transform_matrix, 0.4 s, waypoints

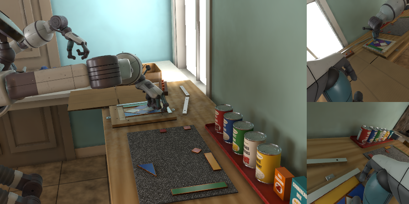R 824 -42 24, 15 6 -99, 43 -91 1, 28, tips 25 25 134, 25 91 136, 9 55 79. L 480 441 222, -7 -16 -98, -91 41 0, 19, tips 25 -31 133, 25 -86 135, 9 -54 93. Camera 448 -1509 641, 22 91 -35, 97 -26 -6
right matrix: 0.892 0.425 0.155 0.824 0.421 -0.905 0.062 -0.042 0.167 0.010 -0.986 0.024; gripper: 0.028; thumb: 0.025 0.025 0.134; index: 0.025 0.091 0.136; middle: 0.009 0.055 0.079
left matrix: -0.407 -0.911 -0.070 0.480 -0.897 0.413 -0.159 0.441 0.174 -0.002 -0.985 0.222; gripper: 0.019; thumb: 0.025 -0.031 0.133; index: 0.025 -0.086 0.135; middle: 0.009 -0.054 0.093

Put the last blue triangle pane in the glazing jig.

right matrix: 0.844 0.515 0.148 0.813 0.510 -0.857 0.076 -0.072 0.166 0.011 -0.986 0.048; gripper: 0.030; thumb: 0.025 0.023 0.134; index: 0.024 0.093 0.135; middle: 0.009 0.053 0.088
left matrix: -0.407 -0.911 -0.070 0.480 -0.897 0.413 -0.160 0.441 0.174 -0.002 -0.985 0.222; middle: 0.008 -0.054 0.092
